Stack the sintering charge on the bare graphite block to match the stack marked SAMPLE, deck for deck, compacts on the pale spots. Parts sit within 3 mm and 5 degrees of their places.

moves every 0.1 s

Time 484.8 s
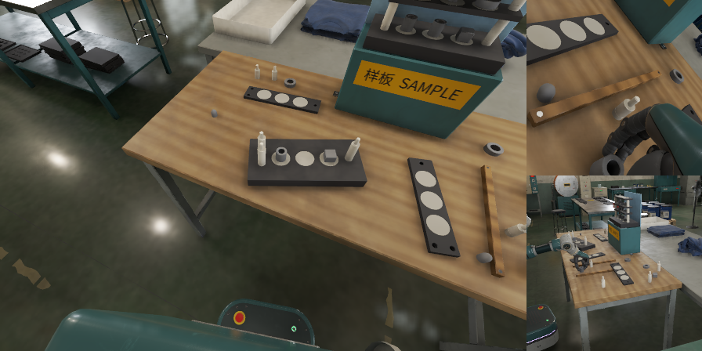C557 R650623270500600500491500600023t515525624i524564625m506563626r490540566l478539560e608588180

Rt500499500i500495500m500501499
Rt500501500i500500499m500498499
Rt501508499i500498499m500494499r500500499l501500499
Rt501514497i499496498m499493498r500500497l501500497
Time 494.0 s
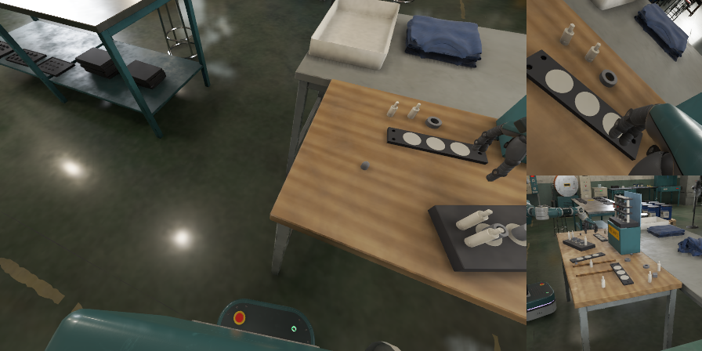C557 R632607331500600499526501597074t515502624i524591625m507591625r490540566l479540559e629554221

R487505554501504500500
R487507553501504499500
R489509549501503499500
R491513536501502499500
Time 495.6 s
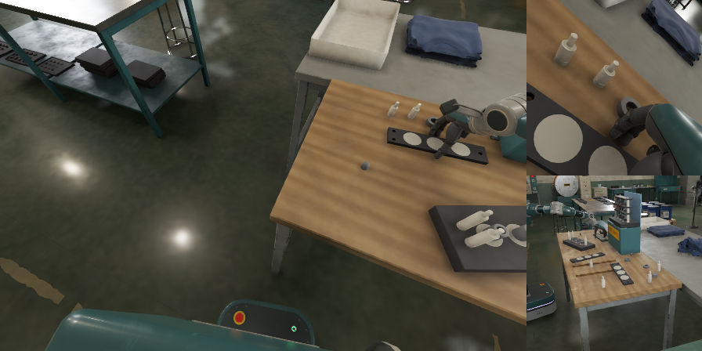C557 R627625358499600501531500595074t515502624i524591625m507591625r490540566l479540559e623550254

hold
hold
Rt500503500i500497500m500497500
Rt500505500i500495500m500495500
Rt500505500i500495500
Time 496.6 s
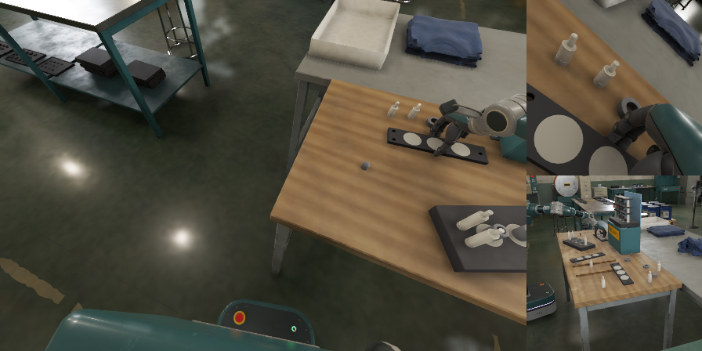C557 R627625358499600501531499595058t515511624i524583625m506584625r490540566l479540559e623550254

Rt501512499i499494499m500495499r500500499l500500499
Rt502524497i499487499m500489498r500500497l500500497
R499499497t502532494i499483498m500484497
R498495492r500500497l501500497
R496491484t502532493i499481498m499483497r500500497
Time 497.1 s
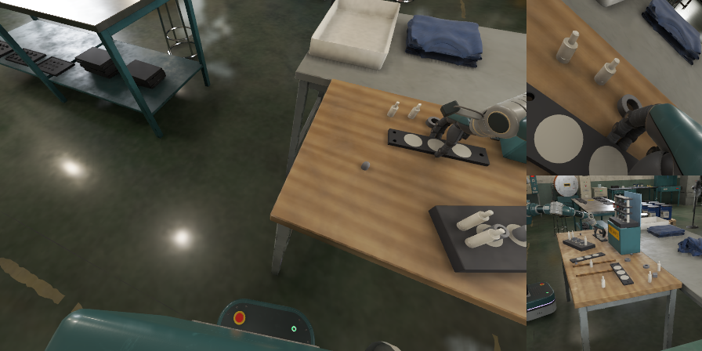C557 R627625355499600500531500595054t515513625i524582625m507582625r490540562l479540556e624550253

R493483475501499500500l501501498e509502471
R492476466501498500500i498483497r500500497l500500498e511506460
R492473459500496500500e510507454
R493471456499494500500r500501497l500500498e507506452
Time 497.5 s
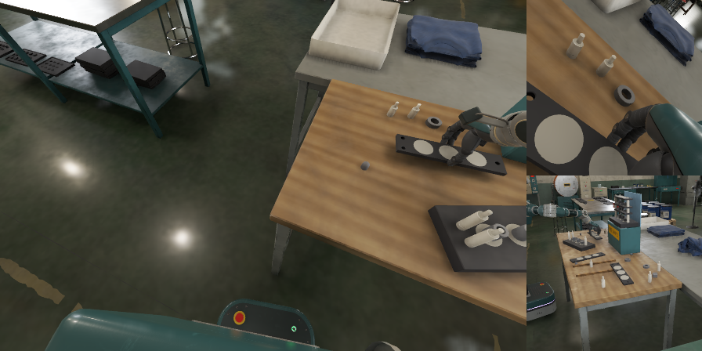C557 R625616341500600501527499596054t515512625i523581625m506581625r490540559l479540554e628552237

R495471456499493501500e504507453
R497471456499492501500
R499472455498492500500t502533492i499483498m500485496r499501498l500501499
R502471456498493500500
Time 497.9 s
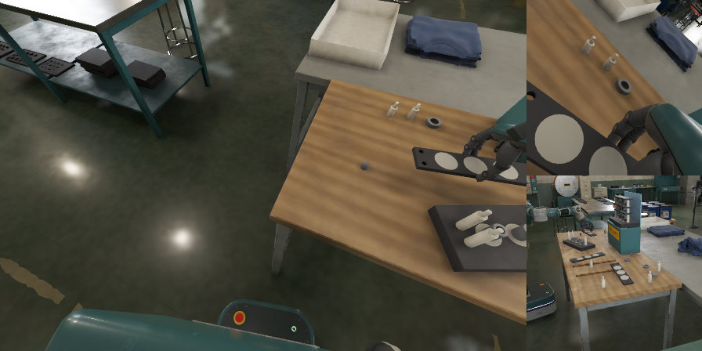C557 R624606325500600500518500598054t515512625i523581625m506581625r490541557l479540552e628556217

R507471457499493501500
R512471458499493501500r500502499l500501499
R517471459499493500500e492519471
R521472461499493500500e492519476
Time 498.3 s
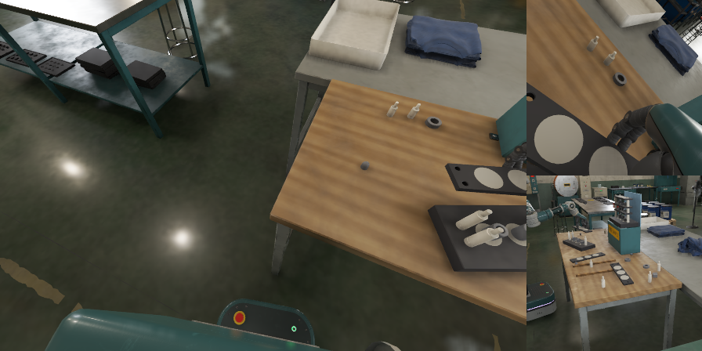C557 R631593305500600499508501600054t515513624i524581625m507582625r490543556l478542551e625563203

R524475463499493501500
R524480466499494501500
R518490473
R511499482
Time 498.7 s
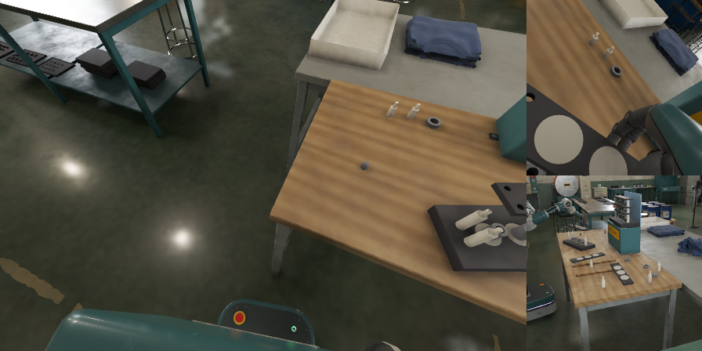C557 R640588293500600498502502600054t515513624i524581625m507582625r490543556l478542551e622569196

R505502491
hold
hold
hold
hold
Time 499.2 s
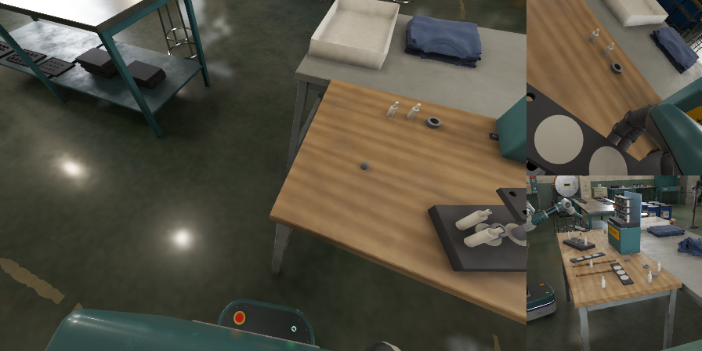C557 R641588291500600498502502600054t515513624i524581625m507582625r490543556l478542551e622569194

R498506496500499499500
R497514494501499499500
R497518493501500499500
R497516495501500499500
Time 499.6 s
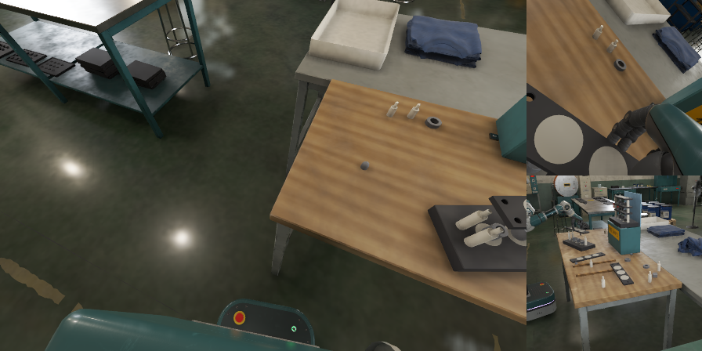C557 R641594290501600499501501600054t515513624i524581625m507582625r490543556l478542551e620571191

R497510497e497506496
hold
hold
hold
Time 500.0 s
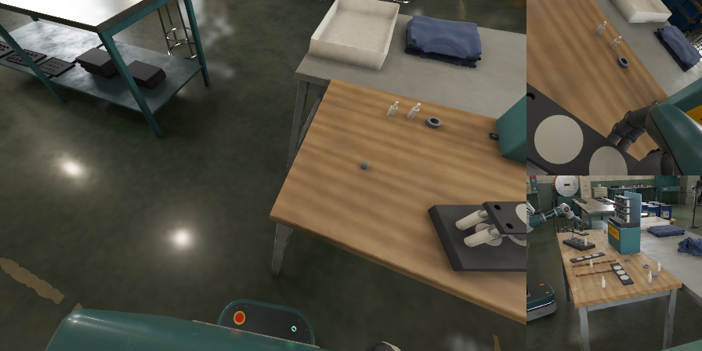C557 R640596289501600499501501600054t515513624i524581625m507582625r490543556l478542551e619572190

R499503500
R500508499501501500500
R500510499
R499508499
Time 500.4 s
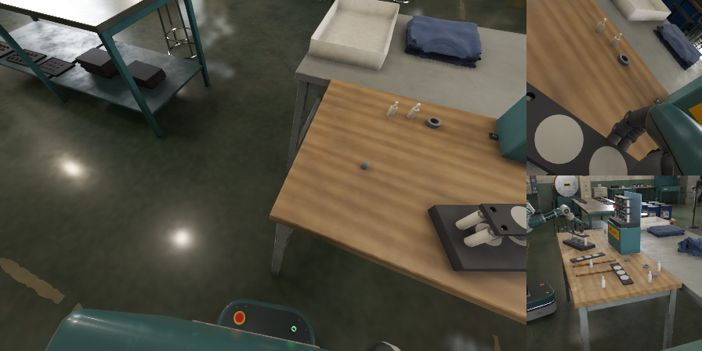C557 R641600289501600500502500600054t515513624i524581625m507582625r490543556l478542551e619573189

R498508499
R498507499
R499504500
hold
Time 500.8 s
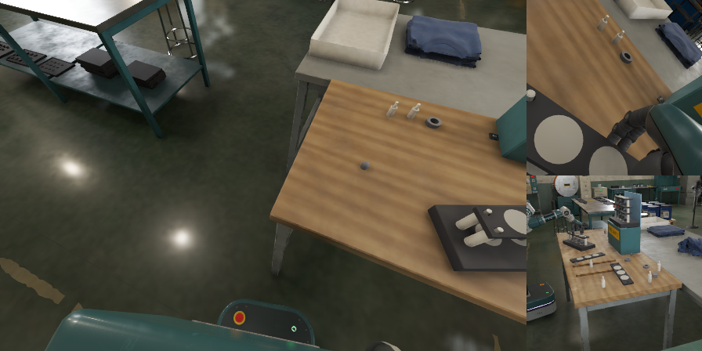C557 R641603289501600500502500600054t515513624i524581625m507582625r490543556l478542551e618573188

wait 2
R499500499t501517498i499491499m499492498
Rt499500500i500499500m500499500
Rt500499500i500501500m500501500
Rt500499500i500502500m500502500
R499499500t500499500i500502500m500502500
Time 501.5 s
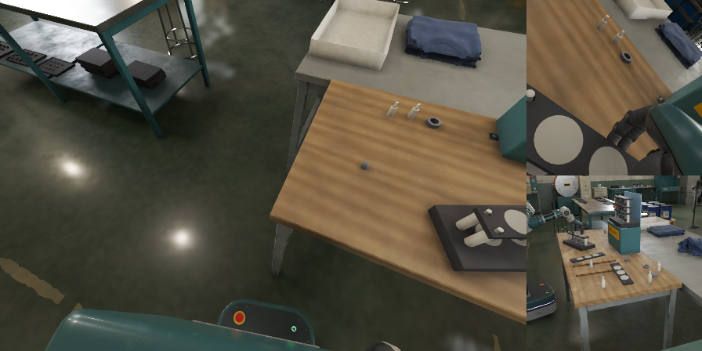C557 R641603289501600500502500600059t515510625i524584625m506584625r490543556l478542551e619573188

R498497500t500498500i500503500m500503500
R498490501t500491499i500508500m500507500r500498504l500499503
R498482505500501499500t500492500i500507500
R498481520500504499500t500496500i500503500m500503500r500498507l501498506
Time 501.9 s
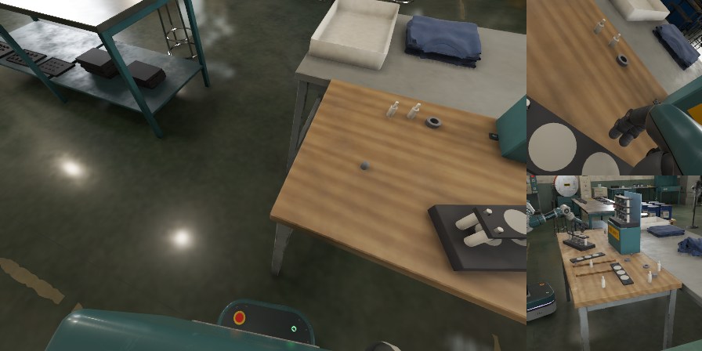C557 R641598291502600500503500600074t514502624i524591625m506590625r490541559l478541554e619572189

R497485536500507500500l500499503e515484530
R497493549500511500500r500500504l500500503e517478538
R497500553500515500500r500500502l500500502e515476540
R496505554500518499500r500500502
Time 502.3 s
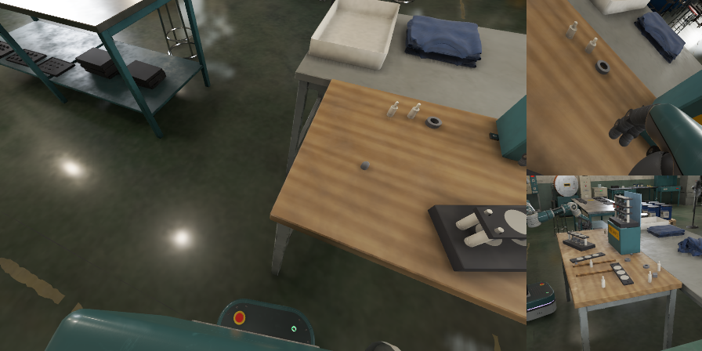C557 R639596311501600499520501598073t514503624i524590625m506590625r490541564l478540558e626563203

R496507554500519499500
R496509553501518499500r500500501l501500501
R497510553501518499500
R497510553501519499500
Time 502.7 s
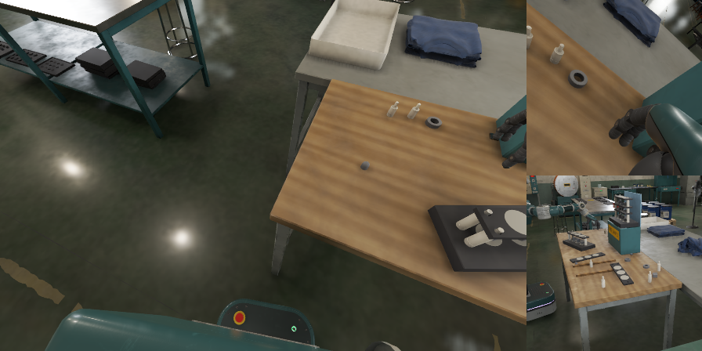C557 R638600334500600499545501589073t514503624i524590625m506590625r490541566l479540559e629552225

R496510553501519499500l500499501e493480560
R496510553501518499500e488483562
R497509553501518498500e483489563
R497511552501519499500e477494566
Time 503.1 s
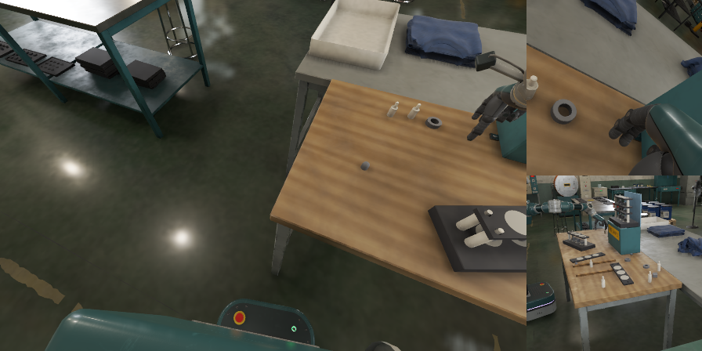C557 R636605356500600499566500575073t514503624i524590625m506590625r490541566l478539560e624546250

R497512552501518499500
R497513550501516499500
R497515546501513499500
R498516534500508499500
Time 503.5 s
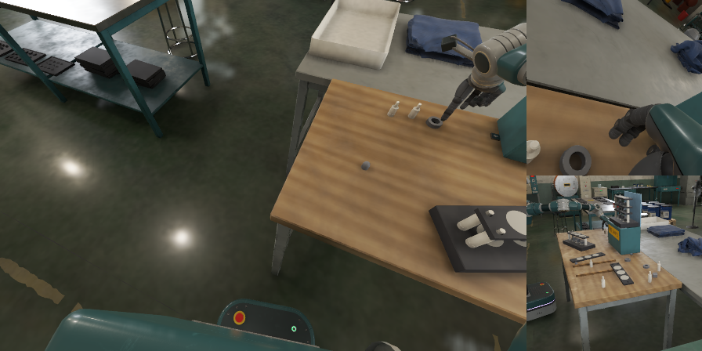C557 R635610376500600500580501559073t514503624i524590625m506590625r490541566l478539560e611547275

R498514521500504499500
R499508508
hold
hold
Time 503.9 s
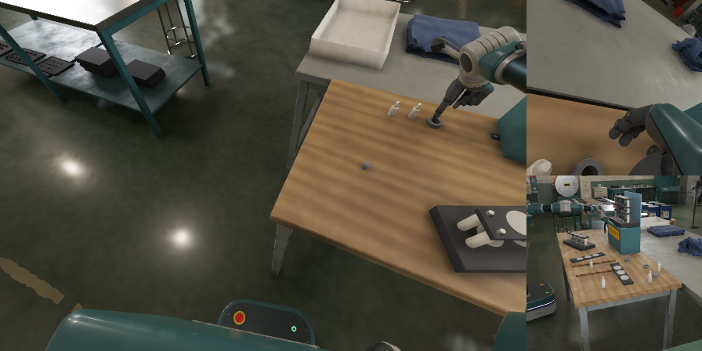C557 R635614380500600499582500558073t514503624i524590625m506590625r490541566l478539560e606551282

hold
hold
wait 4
R498511498501500500500t501505500i500495500m500495500
R497523498
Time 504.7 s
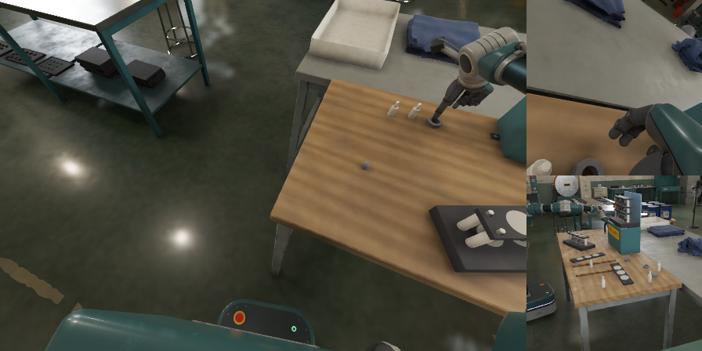C557 R635615380500600500581500558071t515504624i524589625m506589625r490541566l478539560e606551282

R498528498t500505500i500495500m500495500
R498521499t500505500i500495500m500495500e495510505
R498511499t500501500i500499500m500499500
R498503499t500508500i500496500m500496500l500500499
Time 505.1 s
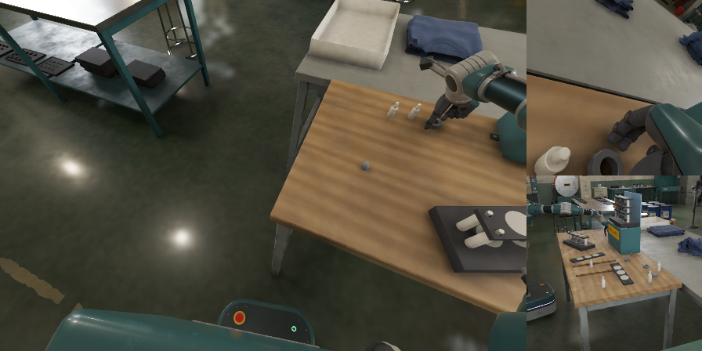C557 R635625380500600500582500558059t515510624i524583625m506583625r490541566l478539560e605556283

Rt500502500i500499500m500499500l501500500
Rt500505500i500497500m500497500
Rt500501500i500497500m500497500
Rt500504500i500495500m500495500
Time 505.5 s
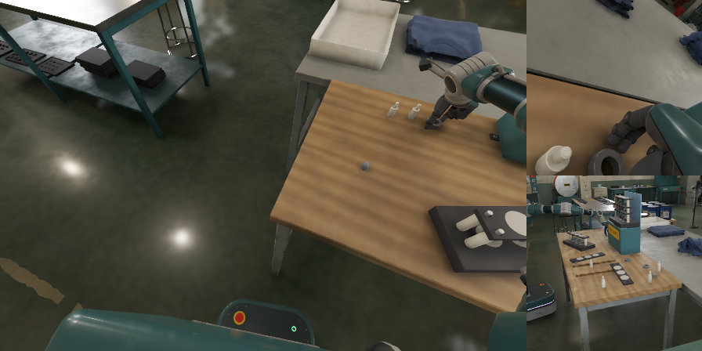C557 R635625380500600500582500558050t515514624i524579625m506579625r490541566l479539560e605556283

Rt500504500i500495500m500495500
Rt500504500i500495500m500495500
Rt500504500i500495500m500495500
Rt500504500i500495500m500495500
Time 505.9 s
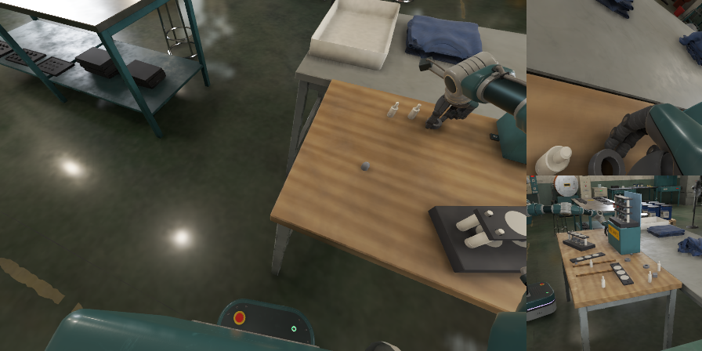C557 R635625380500600500582500558039t515519624i524573626m506573625r490541566l479539560e605556283

Rt500504500i500495500m500495500
Rt500499500i500497500m500499500
Rt500508499i500496499m500497499l500500499
Rt501517496i499493498m500493497r500500497l500500498
R499497498t502523494i499491497m500490496l500500497
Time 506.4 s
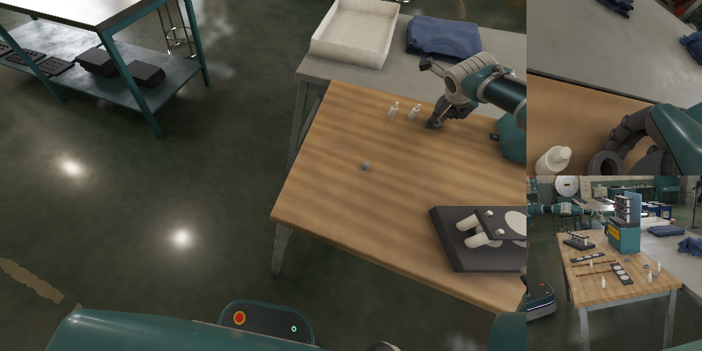C557 R635625380500600500582500558036t515520624i524570625m506571625r490541565l479539559e605556283

R499489497i499490498r500500497
R498480494500499500500t502522495i499488498m499489497r500500497l501501497
R496472482500497500500
R496469468500494500500i498488497r500500497l501501498
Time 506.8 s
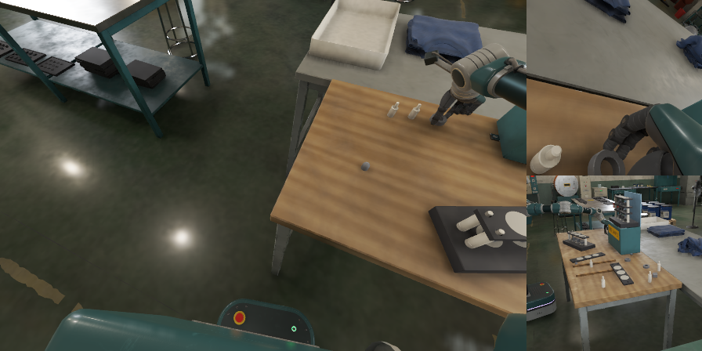C557 R634619377500600500580500559034t515522624i524570626m506571625r490540561l479540555e609552278

R495471455500491501500r500500497l500500498e532480451
R493475449500487501500e531485444
R491479446500485501500r500501497l500500498
R491481445499484501500
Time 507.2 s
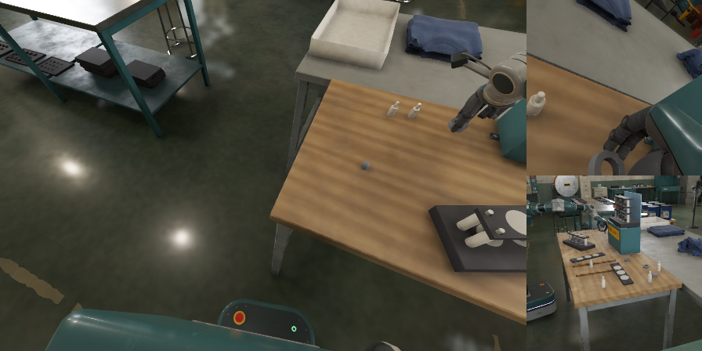C557 R632607358500600501569499572034t515521624i524570625m506570625r490541558l479540553e622545256

R492483445499484501500
R492484445499485501500r499501499l500501499
R492485445499485501500
R492485445499484501500
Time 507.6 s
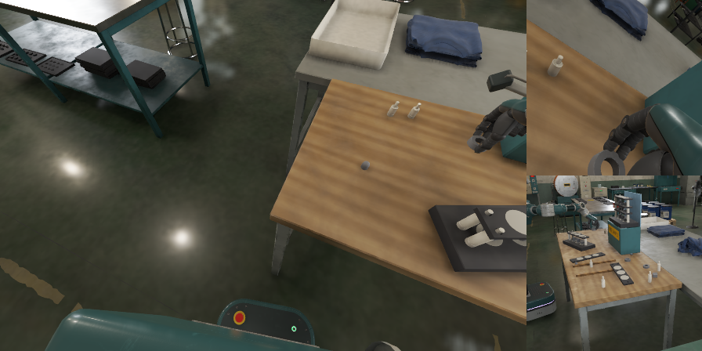C557 R630601335500600501552499585034t515521624i524570625m506570625r490542556l478541551e628550230

R492484445499484501500
R492484445500484501500
R492485445500484501500
R492487444499484501500e487531452
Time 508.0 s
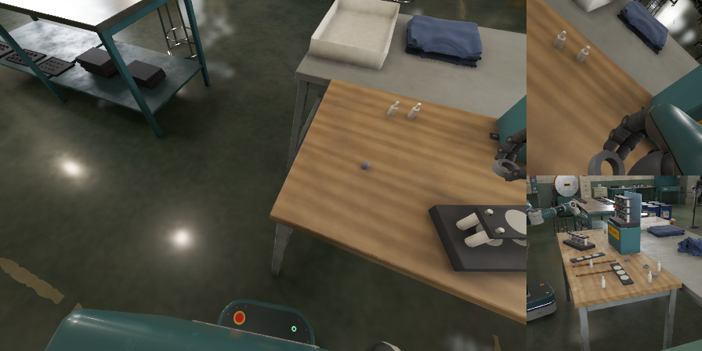C557 R628595316500600501535499594034t515521624i524570625m506570625r490542556l478541551e627561207

R492488446499486501500e484534456
R492492449499489501500e482532461
R494498460499493500500e483525468
R496504473499496500500
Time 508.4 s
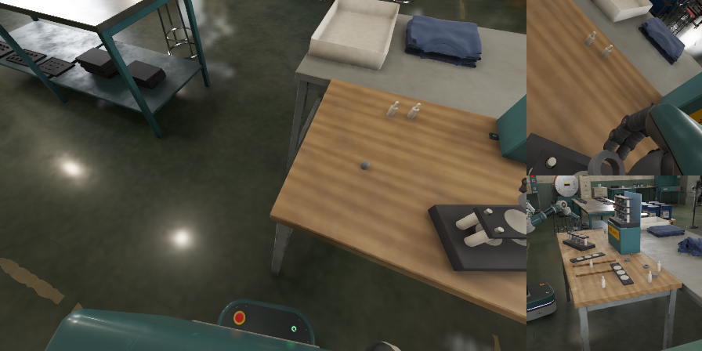C557 R625592293501600501517499598034t515521624i524570625m506570625r490542556l478541551e620574191

R497504487
R499502495
hold
hold
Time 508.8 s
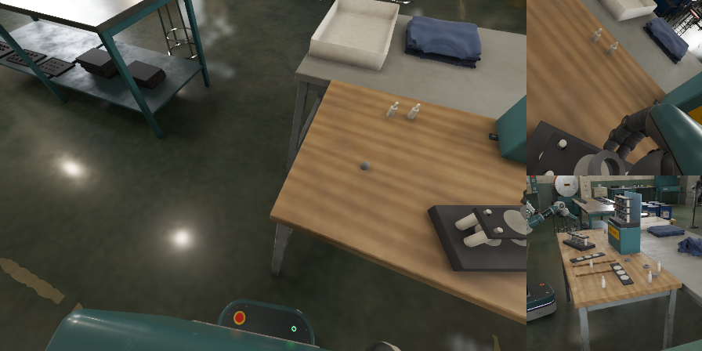C557 R625593289500600500516500599034t515521624i524570625m506570625r490542556l478541551e618576188

hold
hold
R498508499
R497516499
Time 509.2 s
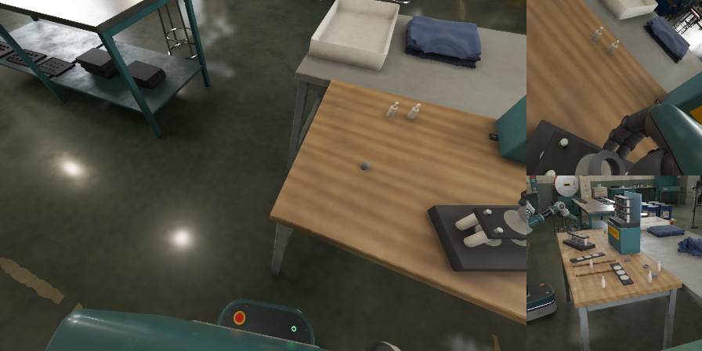C557 R625596289500600500516500599034t515521624i524570625m506570625r490542556l478541551e618576188

R498517499
R498511500
R499505500
hold
